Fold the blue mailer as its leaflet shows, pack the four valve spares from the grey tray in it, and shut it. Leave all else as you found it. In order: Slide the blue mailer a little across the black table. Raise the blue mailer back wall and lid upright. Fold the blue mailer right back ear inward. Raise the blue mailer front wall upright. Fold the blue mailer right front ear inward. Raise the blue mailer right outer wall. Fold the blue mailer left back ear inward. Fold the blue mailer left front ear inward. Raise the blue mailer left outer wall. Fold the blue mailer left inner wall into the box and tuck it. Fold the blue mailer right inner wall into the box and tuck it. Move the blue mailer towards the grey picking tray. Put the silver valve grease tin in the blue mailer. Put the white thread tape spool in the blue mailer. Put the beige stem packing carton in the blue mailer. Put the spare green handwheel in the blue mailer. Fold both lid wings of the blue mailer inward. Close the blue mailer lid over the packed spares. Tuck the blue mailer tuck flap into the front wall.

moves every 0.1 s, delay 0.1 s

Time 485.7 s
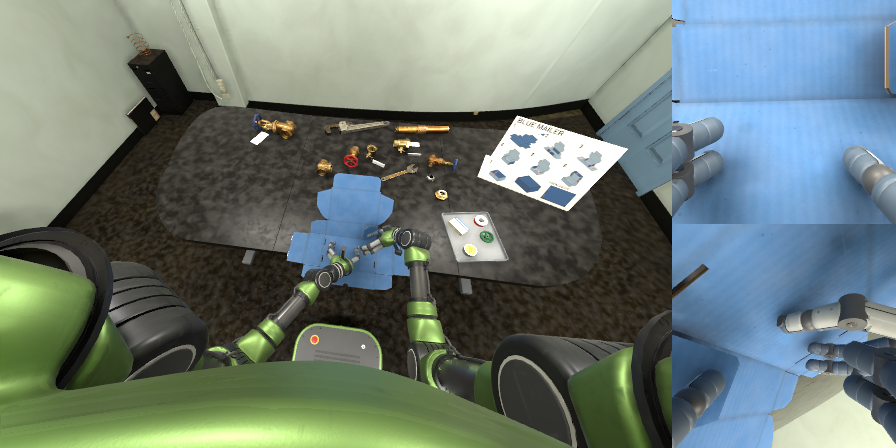C559 R533704350426567510456463418076t500453646i512545647m488546647e559653245 L511715349512555583598509480076t500547646i512454647m488454646e439652242

R518498485498501500500
R534496475496505501500
R542494476492513504500 Lm500500501
R542494483488521508500 L498507499497500503500
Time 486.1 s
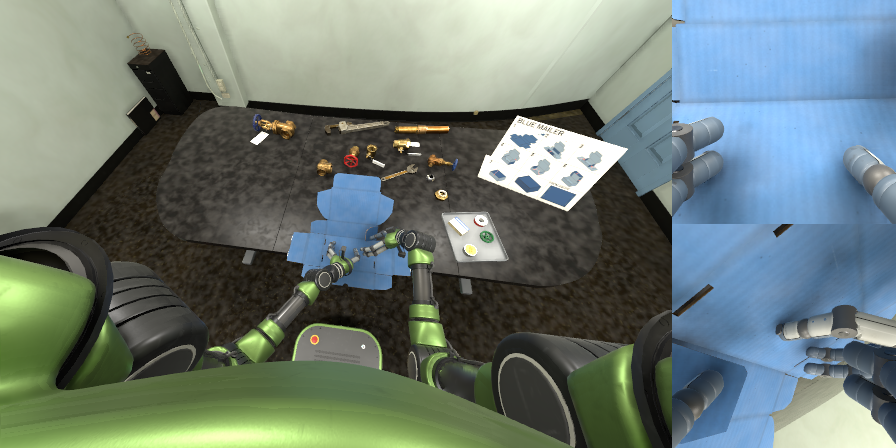C559 R539703346426567510453461421076t500452645i512545647m488546647e558653240 L511715349512555583598509480076t500547645i512454647m488454646e439652242

R534494488485526510500t500501500 L499507500491500503500
R525495488483529512500 L499508502484500504500m500501501
R512497480483529513500 L499508503478500505500
R501500471483530513500 L498509503476500505500
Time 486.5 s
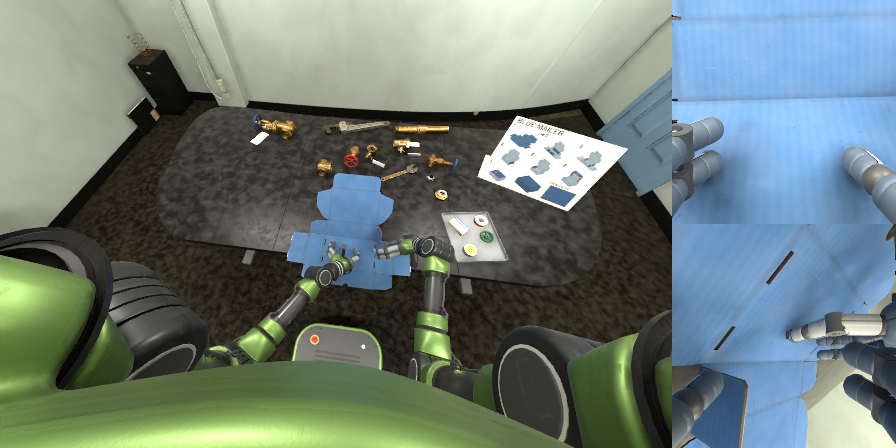C559 R550701341424561521440444443076t500452645i512545647m488546647e557653236 L511715349511562578597509479076t500546645i512454647m488453646e441652244

R492501464483530514500 L497509503475500505500t500501501
R488502460483530514500 L497510503474500505500
R486501459483530514500 L497511503474500505500m500503501
R485501458483529514500 L498512503474500505500
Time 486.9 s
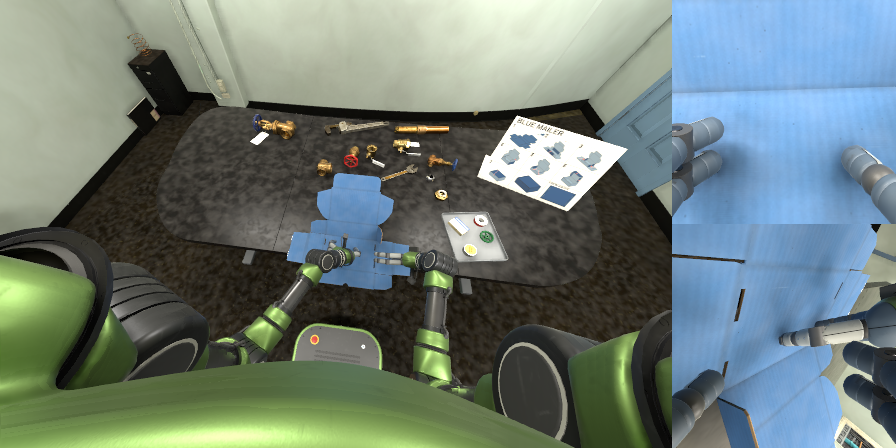C559 R548701330424554536436427477076t500453645i512545647m488546647e553651222 L511715351509580559597507477076t500546646i512454647m488453646e447653251

R485501458483529515500 L498513502475500505500t500502501m500503501
R485502458483529515500 L497514502476500505500t500502500
R485502458483530515500 L497514500482500504500m500504501
R484505459485529515500
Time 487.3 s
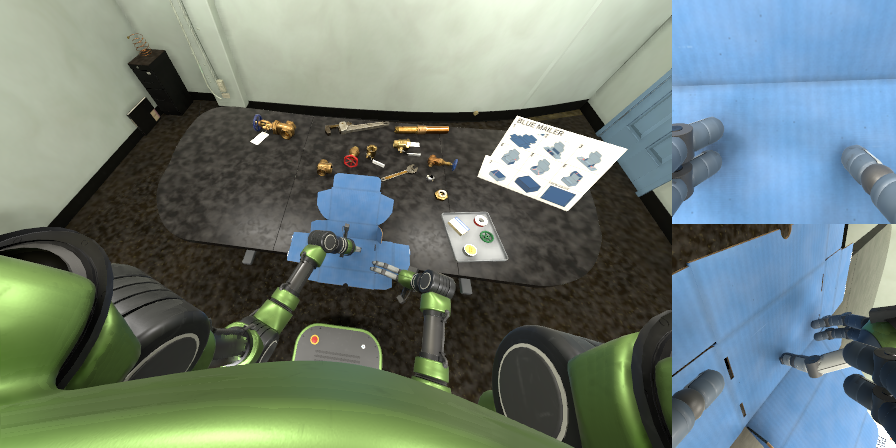C559 R544701319429551549445417507076t500453645i512545647m488546647e550648211 L512715352506592540597504475076t500546646i512454647m488453646e451653259

R481518463491525515500 Lt500502500
R479529469497520515500
R484526480501513511500 Lm500504501
hold
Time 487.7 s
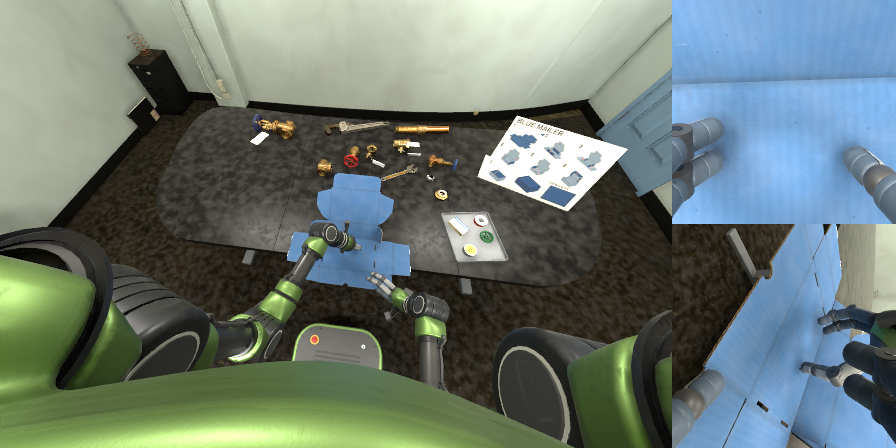C559 R537707306437545564467411531076t500453645i512545647m488546647e548640195 L511715353504595532597504475077t500547645i512454647m488454646e453652263

R497507497
Lt500501501
hold
Lm500504502
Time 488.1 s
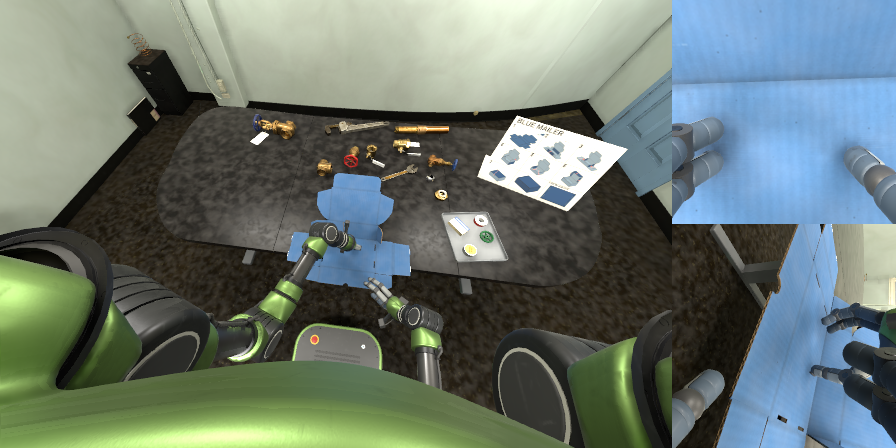C559 R536709304439542567472409531076t500453645i512545647m488546647e548640194 L511715352504595532597504475076t500547645i512454647m488454646e453652263

R499501502
R494506509
R489510518
R486506525
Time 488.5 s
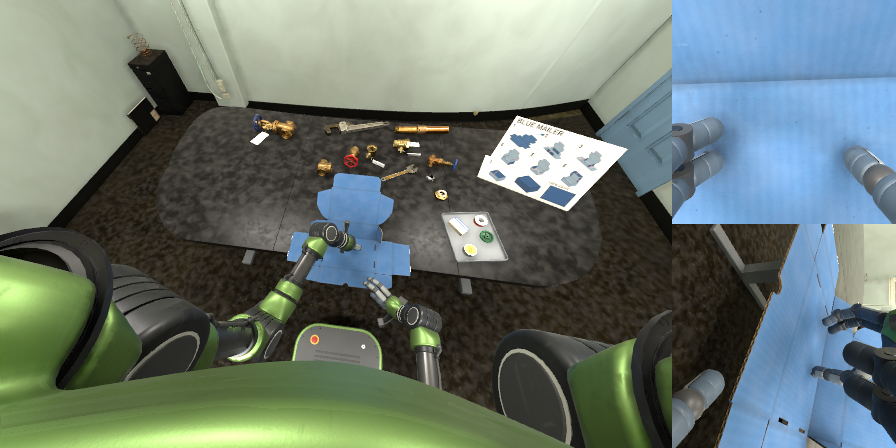C559 R535710306438542567472409531076t500453645i512545647m488546647e549640194 L511715353504595532597504475076t500547645i512454647m488454647e453652263

R487497527
R491483522
R495472518
R499466518
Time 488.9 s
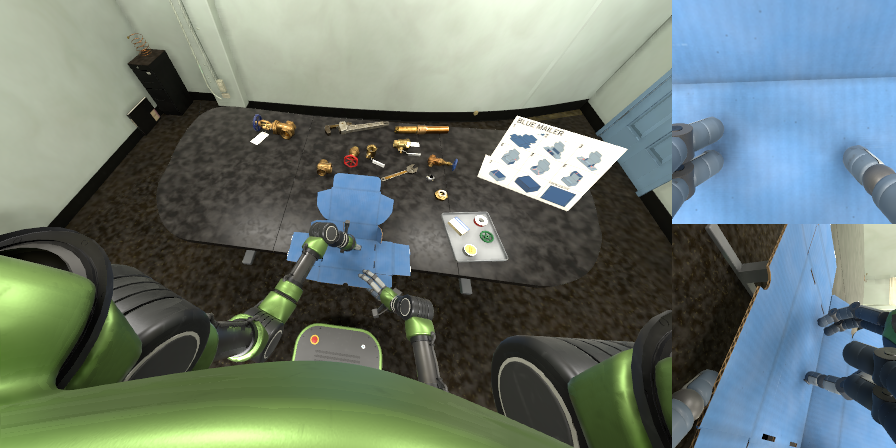C559 R531708313438542566471409531078t500450645i512545647m488546647e556643199 L511715352504595532597504475076t500547646i512454647m488454647e453652263

R501465523t500503501
R502469530t500505501
R503475536t500507501
R505483541t500509501
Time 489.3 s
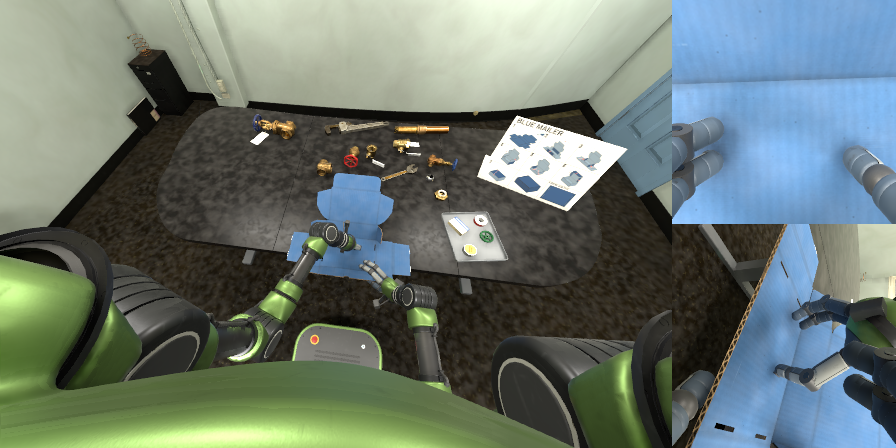C559 R531698320439543566471410532080t500448645i512545647m488546647e556645204 L511715353504595532597504475076t500547646i512454647m488454647e453652264

R505492543t500509501
R505501543501500500500t500509501
R504507539
R503507529t500508500 Lm500505501
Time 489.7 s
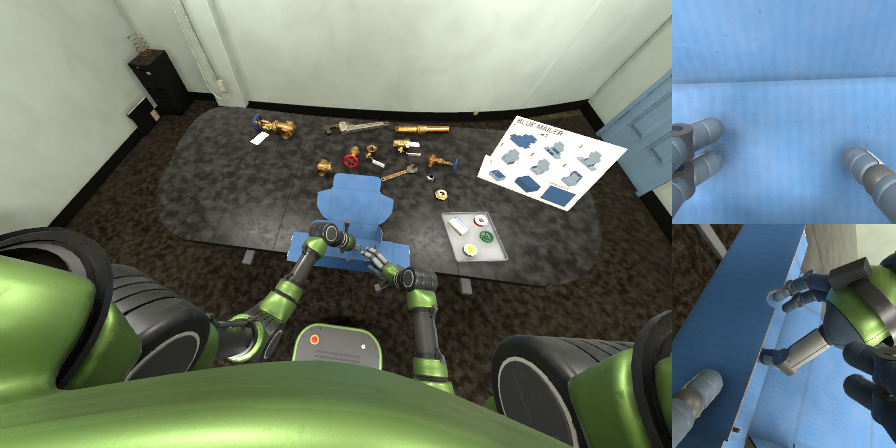C559 R533697332439543566472410532074t500455646i512545647m488546647e557649216 L511715353504595532597504475076t500547646i512454647m488454647e453652263

R502505513
R500498491t500501500
R501495473501498500500t500499500
R507501462501491500500t500497500
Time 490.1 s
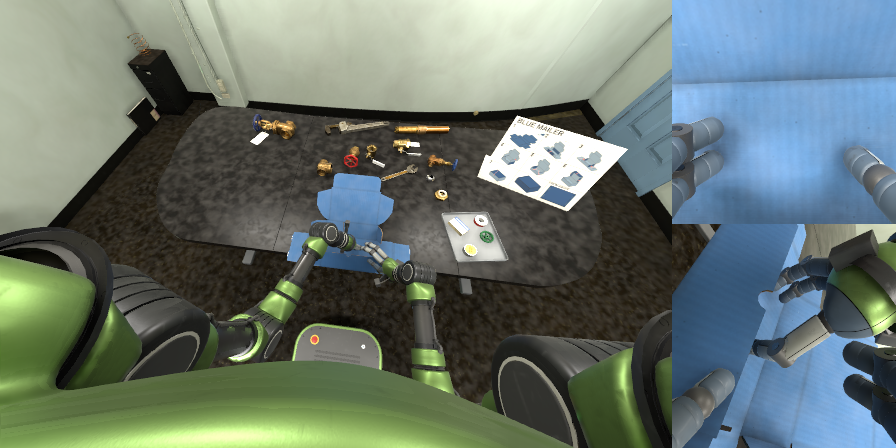C559 R533697333439542566471409531068t500460646i512545647m488546647e557650217 L511715352504595532597504475076t500547646i512454647m488454647e453652263

R517509462500485500500t500495500
R530514470499480499500t500494500
R538513481499478498500t500495500
R539507497499479498500t500496500
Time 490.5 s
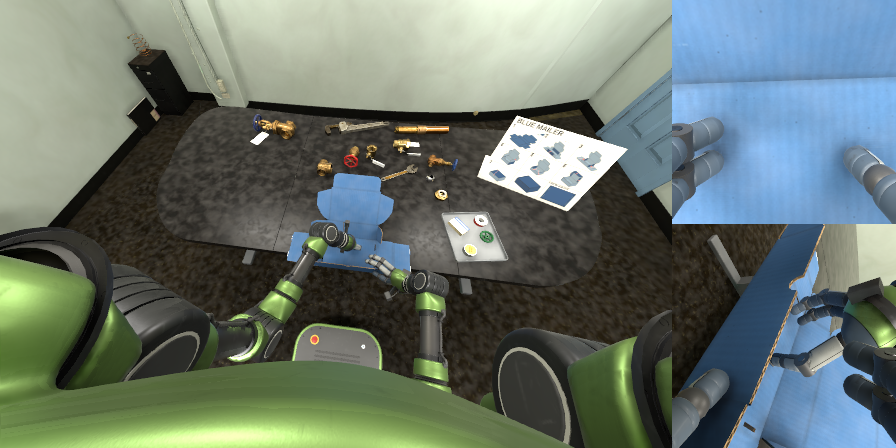C559 R541700321428543554465410526074t500454646i512545647m488546647e551649214 L511715353504595532597504475076t500547646i512454647m488454647e453652263

R532501511499482498500
R519497525
R504496535t500499499
R489496537
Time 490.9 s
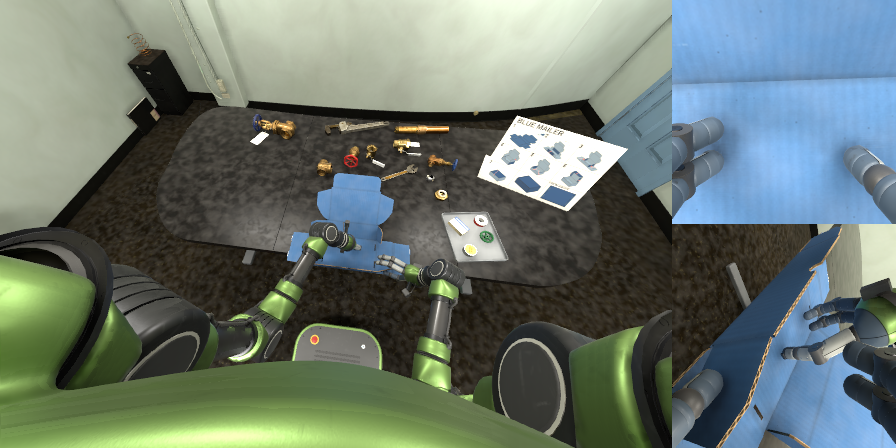C559 R548700326421545542460411521077t500451646i512545647m488546647e553652227 L511715352504595532597504475076t500547646i512454647m488454647e453652263

R476496533
R467495520t500501500
R461494506t500502500
R460496492
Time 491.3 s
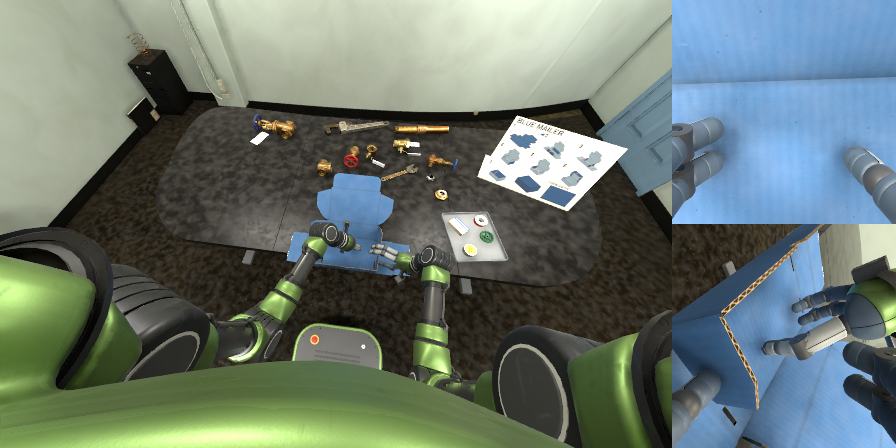C559 R539699334421545541460411521078t500450645i512545647m488546647e556652231 L511715352504595532597504475076t500547646i512454647m488454646e453652263

R464498483t500503501
R475500484
Rt500503501
hold
